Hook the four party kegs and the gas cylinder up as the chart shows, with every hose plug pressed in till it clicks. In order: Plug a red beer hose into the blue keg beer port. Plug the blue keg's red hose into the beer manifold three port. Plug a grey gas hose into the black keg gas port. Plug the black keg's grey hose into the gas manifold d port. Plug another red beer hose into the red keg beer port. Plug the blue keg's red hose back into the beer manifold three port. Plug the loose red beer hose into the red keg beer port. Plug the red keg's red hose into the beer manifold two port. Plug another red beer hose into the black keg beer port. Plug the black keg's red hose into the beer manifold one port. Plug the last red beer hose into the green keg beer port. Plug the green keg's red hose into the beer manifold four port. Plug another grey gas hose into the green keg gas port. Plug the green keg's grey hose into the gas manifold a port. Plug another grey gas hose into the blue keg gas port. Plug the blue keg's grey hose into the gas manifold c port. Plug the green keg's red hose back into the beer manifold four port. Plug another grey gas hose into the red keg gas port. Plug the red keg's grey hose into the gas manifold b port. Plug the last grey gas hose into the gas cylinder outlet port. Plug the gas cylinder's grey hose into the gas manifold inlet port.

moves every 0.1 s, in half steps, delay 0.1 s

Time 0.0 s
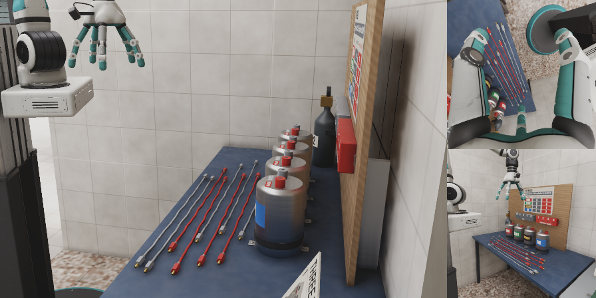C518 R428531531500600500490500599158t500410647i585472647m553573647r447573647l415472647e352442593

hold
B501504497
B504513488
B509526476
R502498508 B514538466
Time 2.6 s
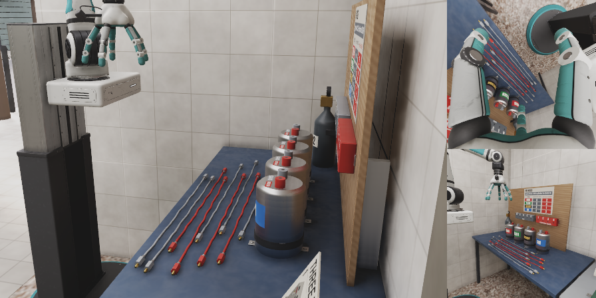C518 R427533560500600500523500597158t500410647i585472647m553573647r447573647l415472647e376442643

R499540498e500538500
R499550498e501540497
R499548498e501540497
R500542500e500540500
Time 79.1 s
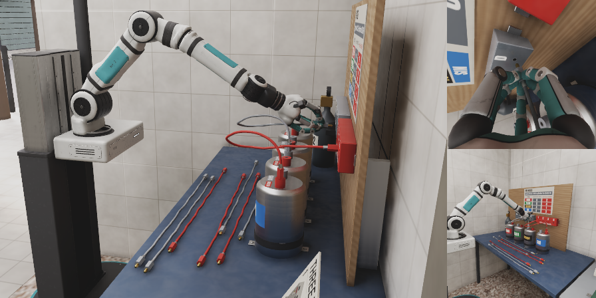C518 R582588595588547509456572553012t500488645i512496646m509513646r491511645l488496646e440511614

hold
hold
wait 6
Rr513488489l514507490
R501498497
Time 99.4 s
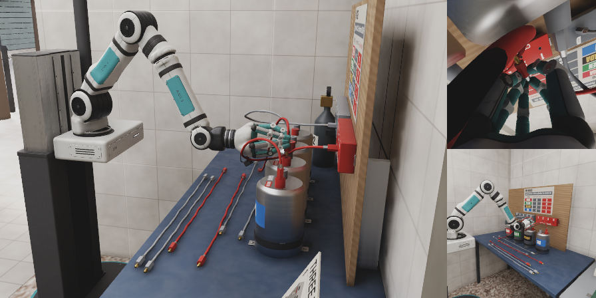C518 R549592557597498477502402517011t500491650i526492646m515515647r500509650l500501647e435512601

R498510501
R498510501
R498508501
R497508499
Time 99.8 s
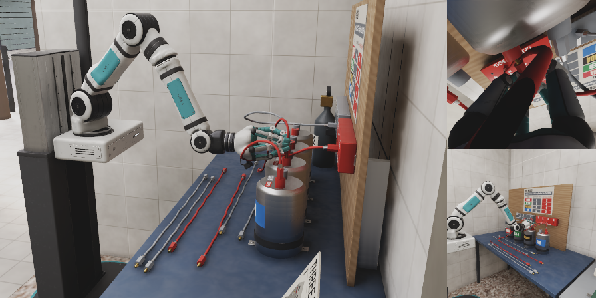C518 R549595557597497477501401516011t500491650i526492646m515515647r500509650l500501647e437513600

hold
hold
hold
hold
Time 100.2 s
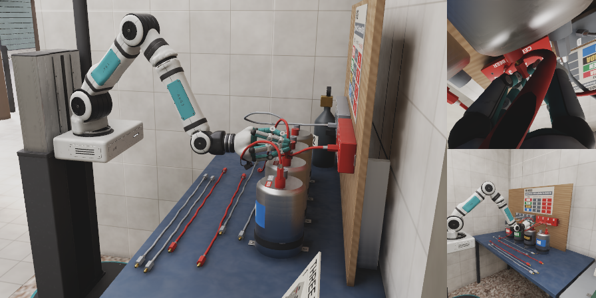C518 R549595556597497477500401516011t500491649i526492646m515515647r500509651l500501647e437514600

R497514502
R495524503
R497532502
R497536502
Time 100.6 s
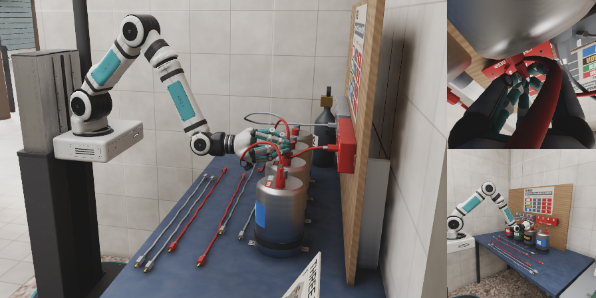C518 R549596556597496477500401516011t500491649i526493646m515516647r500510651l500501647e438515599

R497540502
R497542502
hold
R498536504
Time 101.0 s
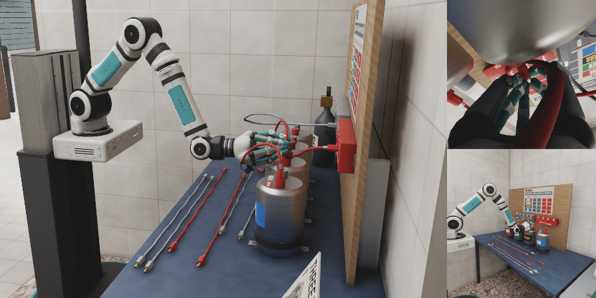C518 R549598556597494477497401517013t500494648i527497645m515519648r500513652l501505646e440517598

R498524504t500528480r522457465l534505472
R498512504
R498506504
R498502504
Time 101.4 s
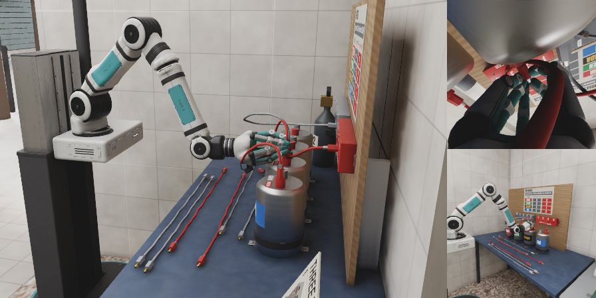C518 R549597556597495477499401516012t500494648i527496645m515519648r500513651l501504646e439516598

hold
hold
hold
hold
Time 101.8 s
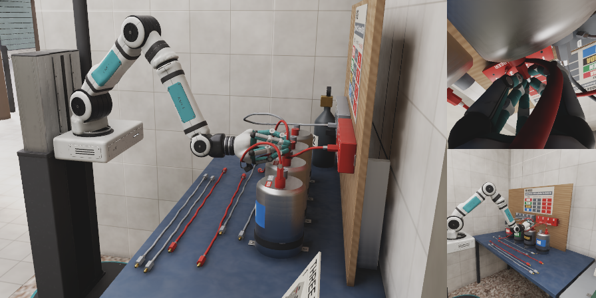C518 R549597556597496477500401516012t500494649i527495646m515518648r500512651l501504646e438515599

hold
hold
hold
Rt500526481i470506482m477471476r520461469l530505476
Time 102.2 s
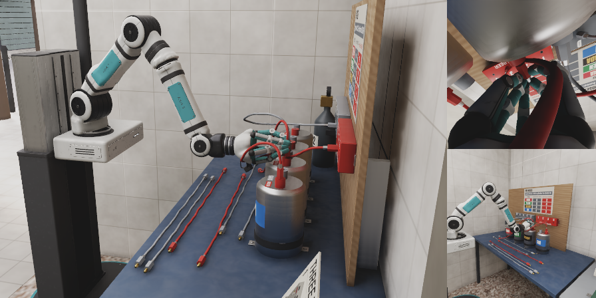C518 R549597556597496477500401516012t500494649i527495646m515518648r500512651l501504646e438515599

Rt500508492i482503491m486483487r510479485l511500491
Rt500485498i497497499m498501497r492502495l484491500
Rt500477498i504495501m504508499r483516496l469487501
Rt500476499i505495501m505510499r482518495l467487500
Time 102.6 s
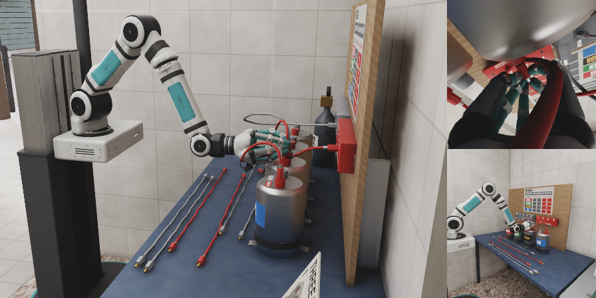C518 R549597556597496477500401516014t500490647i527494646m515518647r498512651l499502647e438515599

Rt500478499m504509500r484516497l476492501
Rt500482500i503497501m503506500r492506500
Rt500483501i501500500r497501501l497499500
Rt500485503i500501500r500499501
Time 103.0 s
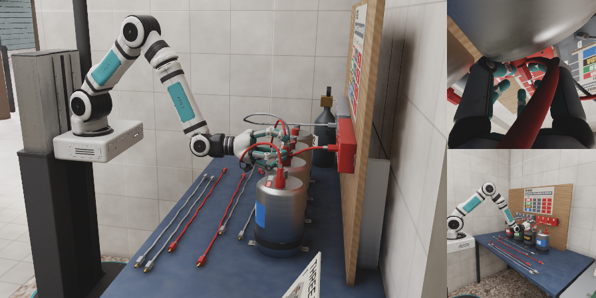C518 R548597556597497477501401516049t500471643i532489647m520528646r480528646l470490646e438515599

Rt500486504i499501500m499501500r501499500
Rt500492503m499498500
Rt500494503m498497500
Rt500496503
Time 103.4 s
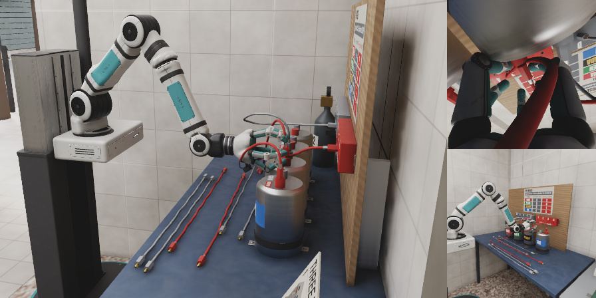C518 R548597556597498477502401517056t500461645i532490647m521529646r480527647l469490646e438515599

Rt500498503
Rt500499502m499498500
Rt500500502m499498500
Rt500501501
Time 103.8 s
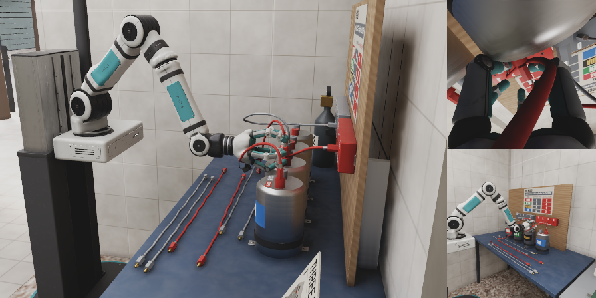C518 R548598556597498477502401517054t500461647i532490647m520527647r480527647l469490646e437514599

Rt500502501
R503498505499500498500t500502500
R505494504496500500500t500503500
R506490506492500502500t500503499
R507484505485498506500t500504499
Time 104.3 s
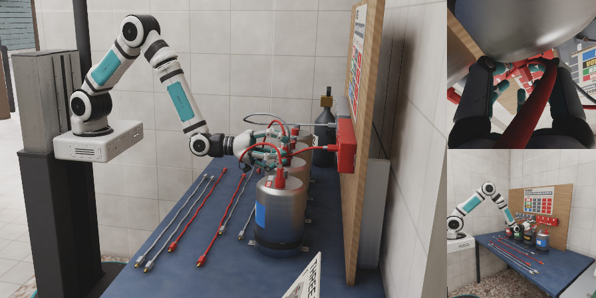C518 R548598556597499477503402519052t500464648i532490647m519526647r480527647l469490646e437514599

R509482504482498508500
R506484503485500506500t500505498m500501500
R502490503491500505500t500503499
Rt500501499
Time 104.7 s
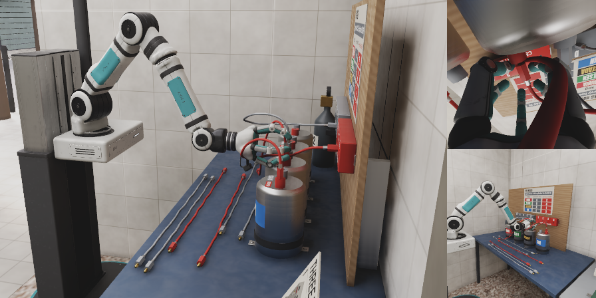C518 R550595557597502477509405530049t500467647i531490647m519526647r480527647l469490646e436512601

Rt500499500
Rt500501500i498500500m499498500r501499500l501500500
Rt500505500i495502500m497495500r503496500l504501500
Rt500505500i495502500
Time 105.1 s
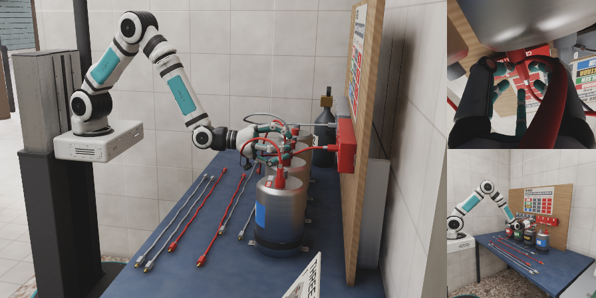C518 R550595557597503477510405531049t500468647i531490647m519526647r480527647l469490646e435512601

Rt500505500i494502500m497495500r503496500l504502500
Rt500505500i494502500m497495500r503496500l504502500
Rt500505500i499500499m496495499r503496500l504502500
Rt500505500m496495500r503496500l505501500
